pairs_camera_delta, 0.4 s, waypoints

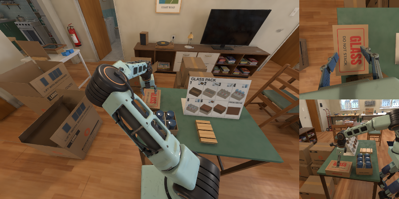R -2 -55 820, 10 49 86, 99 -16 -3, 86. Base. Camera 666, 0 -70 -72

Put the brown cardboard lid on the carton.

position x=-83 y=+48 z=-17 rotation rx=+2.8 ry=+20.5 rz=-16.6 | base forward=+0 left=+0 turn_left=+0.0
